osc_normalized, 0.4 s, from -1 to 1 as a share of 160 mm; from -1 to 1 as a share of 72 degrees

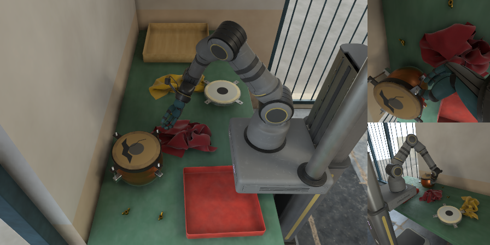R 432 -93 153, 61 77 -21, -13 -16 -98, 20, tips 13 23 104, 18 55 106, 3 55 105. Base. Camera 338 648 945, 1 -69 -73, -100 -2 0

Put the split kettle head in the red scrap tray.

[0.043, 0.054, -0.016, 0.010, -0.009, -0.005, 0.38, -0.002, -0.014, -0.005, 0.000, 0.015, -0.001, 0.000, 0.018, 0.000, 0.000, 0.000, 0.000]
